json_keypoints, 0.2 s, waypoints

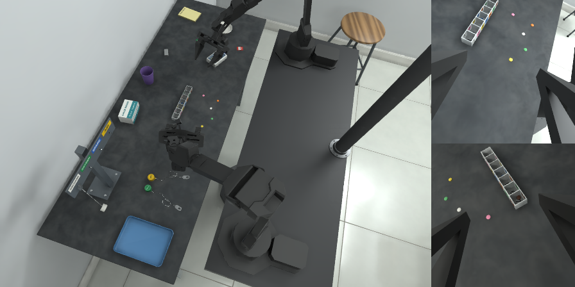R 451 -173 139, 24 75 -62, 95 -31 -1, 66. L 392 186 184, 14 -77 -62, -98 -20 2, 66. Camera 180 661 1073, 9 -45 -89, -95 -31 6
{"right": {"points": [422.6, -262.8, 213.7, 410.4, -160.0, 139.4, 491.7, -186.6, 138.6]}, "left": {"points": [374.9, 279.1, 257.9, 349.9, 177.7, 184.8, 434.2, 194.8, 182.8]}}

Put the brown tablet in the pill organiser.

{"done": true}
